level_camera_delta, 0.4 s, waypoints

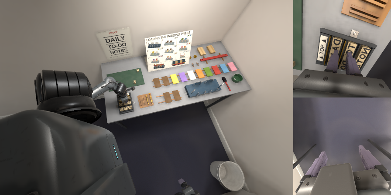R 219 783 -265, 0 100 0, 41 0 -91, 94. L -177 884 323, 0 100 0, 34 0 -94, 24. Base. Head 66 69. Camera 1739, 0 93 36, 100 0 0

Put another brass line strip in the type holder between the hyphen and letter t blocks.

R500500500 L574500507500432500500 B500500500
